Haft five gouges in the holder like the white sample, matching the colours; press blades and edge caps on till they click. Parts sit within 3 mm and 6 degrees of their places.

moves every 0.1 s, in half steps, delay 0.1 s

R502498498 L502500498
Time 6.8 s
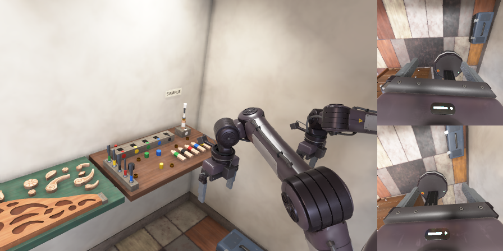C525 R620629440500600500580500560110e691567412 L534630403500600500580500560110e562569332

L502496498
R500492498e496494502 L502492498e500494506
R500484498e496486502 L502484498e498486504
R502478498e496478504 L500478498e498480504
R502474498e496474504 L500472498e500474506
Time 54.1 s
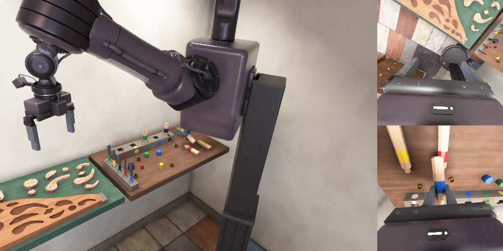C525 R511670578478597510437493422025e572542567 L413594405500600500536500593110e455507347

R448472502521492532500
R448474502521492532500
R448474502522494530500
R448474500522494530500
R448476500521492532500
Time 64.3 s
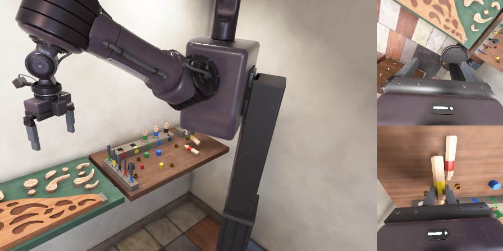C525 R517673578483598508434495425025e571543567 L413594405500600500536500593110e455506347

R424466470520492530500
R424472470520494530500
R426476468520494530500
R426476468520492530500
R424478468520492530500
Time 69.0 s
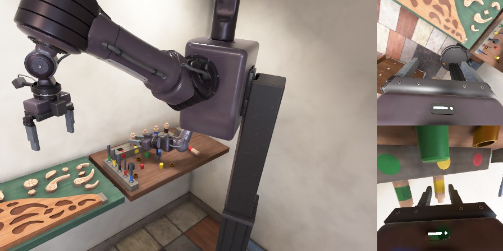C525 R439670549409517539461500408042e530596548 L413594405500600500536500593110e455507346

R555504491488504481500
R557506495484506475500e527456542
R556508499480506472500e526450544
R556508505478506472500
R560508507480506472500
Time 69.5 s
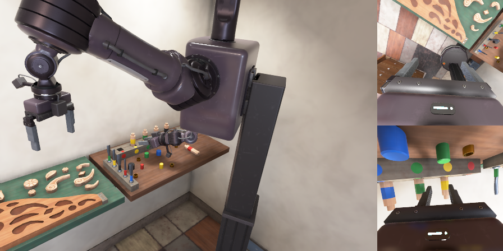C525 R453672548417541539456496410042e538586558 L413594405500600500536500593110e455507346

R559506511480506472500
R559508513480506470500
R557506515480506470500
R555506515478506470500
R557508517478506470500
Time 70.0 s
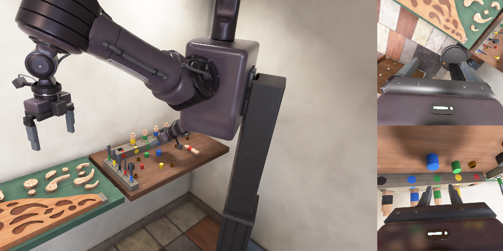C525 R469674551435569533449492414042e549571566 L413594405500600500536500593110e455507346

R557508517480506470500
R559508517480506470500
R559506517480506470500
R561506515478506470500
R561506515478506470500
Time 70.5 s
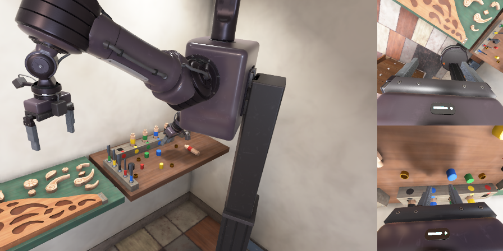C525 R484676556458589521442491419042e558558569 L413594405500600500536500593110e455507346

R561506517480506470500
R561506517480506470500
R561504515480506470500
R561504515480506470500
R561502515478506470500
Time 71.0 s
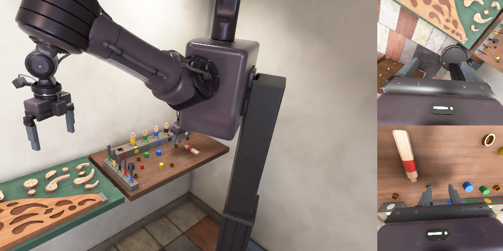C525 R501678561485599504435493425042e561553570 L413594405500600500536500593110e455507346

R559502515478506470500
R559502515480506470500
R557500515482506470500
R547498512484506477500
R534498507489504483500
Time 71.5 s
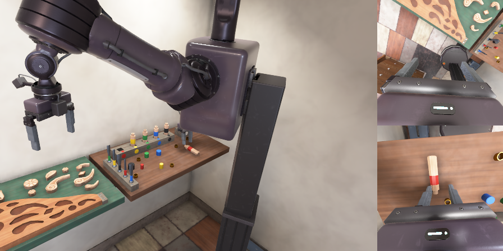C525 R516679566512598485429498430042e558554570 L413594405500600500536500593110e455507346

R518498501495502490500
R506498499
hold
hold
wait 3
R502514498
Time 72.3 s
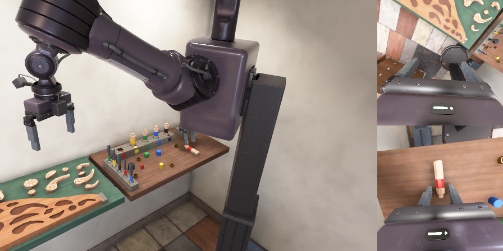C525 R519679567518597481428500431042e556556570 L413594405500600500536500593110e455507346

R502528498
R502536498500498500500e478518498
R502538500e474518498
R500534500
R502528498
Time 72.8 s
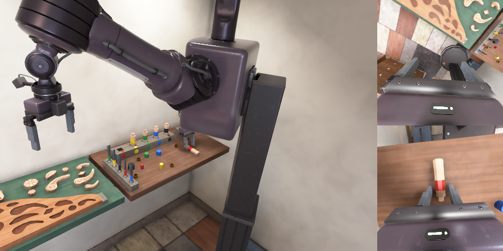C525 R520686567518597481428500430042e551559570 L413594405500600500536500593110e455506346

R502514498
hold
hold
R502498498500500502471
hold
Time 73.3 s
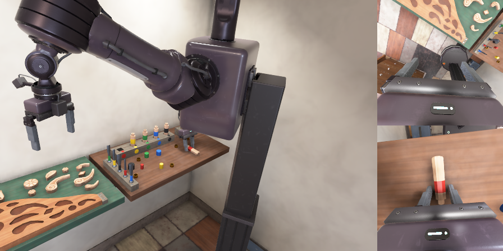C525 R520690567518597482428500430042e549562569 L413594405500600500536500593110e455506346

hold
hold
hold
hold
R500492498
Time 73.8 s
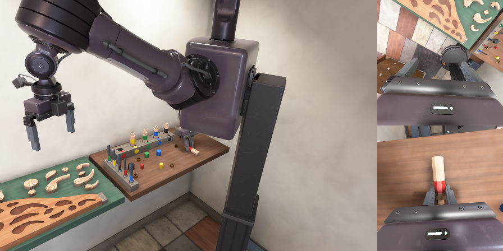C525 R520690567518597481428500430025e550562569 L413594405500600500536500593110e455506346

R500478498
R492468495504500504500
R477466490507498511500
R457470482513496517500
R442472479516494523500
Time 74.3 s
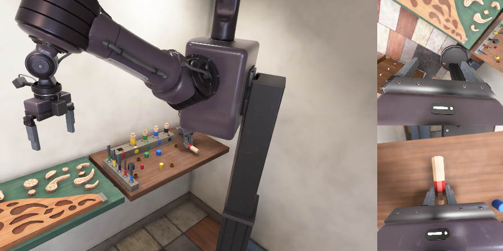C525 R517684566514598484429499430025e554558570 L413594405500600500536500593110e455506346

R434474474520494528500
R430474472520494530500
R428472472520492530500
R428470474520492528500
R428468474520494528500
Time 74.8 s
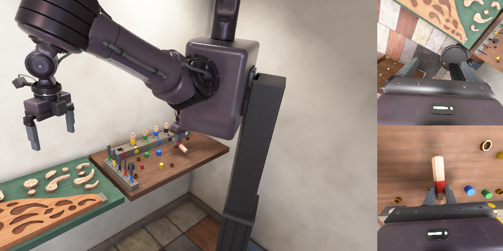C525 R499677559490599502434494425025e558554570 L413594405500600500536500593110e455506346

R428470474520494530500
R428470474520494530500
R430472474520492530500
R428472474520492530500
R428472474520492530500
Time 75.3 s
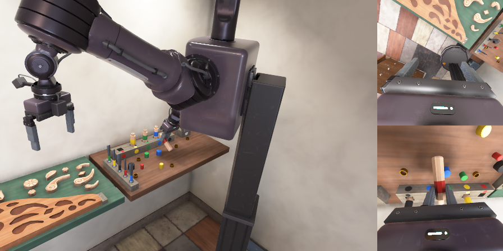C525 R479669553463591518441492420025e557556570 L413594405500600500536500593110e455506346

R428472472520492528500e468526499
R428472472520494528500
R426470474520494530500
R428472474520494530500
R428474474520494530500
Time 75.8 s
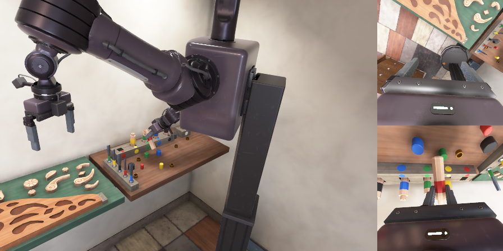C525 R458662545439573530449493414025e548564569 L413594405500600500536500593110e455507346

R428476476520494530500
R428480478520492530500
R425486480520492530500
R425496482520494530500
R427506484520494530500
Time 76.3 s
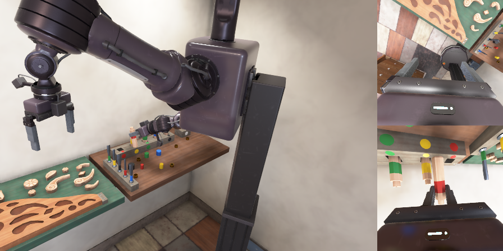C525 R438657539420548537456496410025e533578563 L413594405500600500536500593110e455507346

R441510487516494525500
R459508491510496519500
R478506496507498511500
hold
R502500500
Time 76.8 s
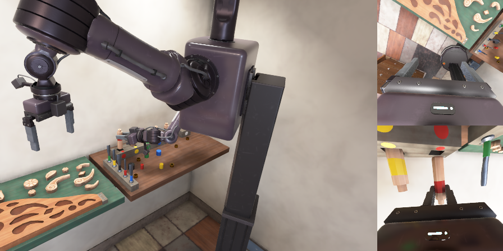C525 R423659536411526538461500408025e521589551 L413594405500600500536500593110e455507346

hold
hold
hold
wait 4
R504498502
hold
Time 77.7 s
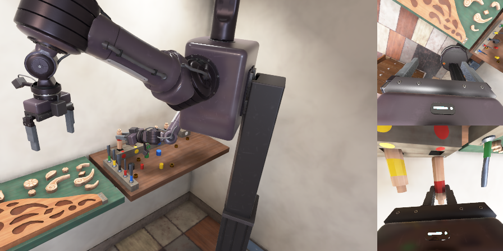C525 R423659536411526538461500408025e521589551 L413594405500600500536500593110e455507346

hold
hold
R502502500
R502508500e489502493
R502516498
R502522500
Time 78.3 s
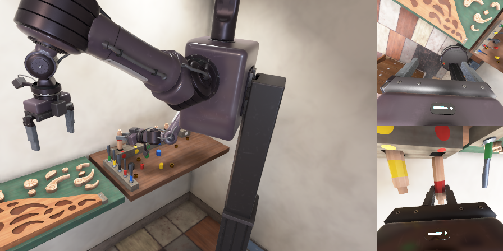C525 R423660537411526538461500408025e521589551 L413594405500600500536500593110e455507346

R502530500
R502536498
R502534500
R502526500
R502514498
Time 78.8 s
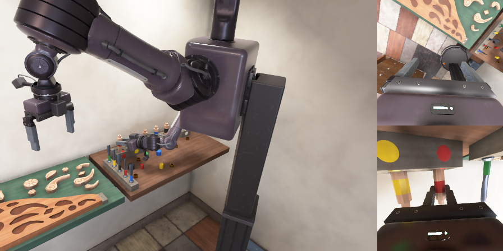C525 R423669537411526538461500408025e519594546 L413594405500600500536500593110e455507346

hold
hold
hold
R502498500
R502498500500500500517
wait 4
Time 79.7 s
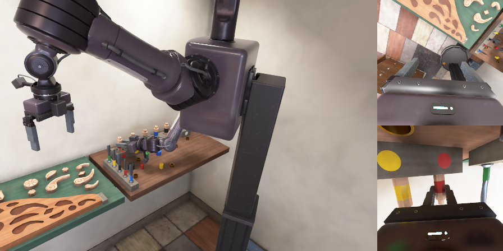C525 R423671536411526538460500408025e519595544 L413594405500600500536500593110e455507346

hold
hold
hold
R510496497
R523494492
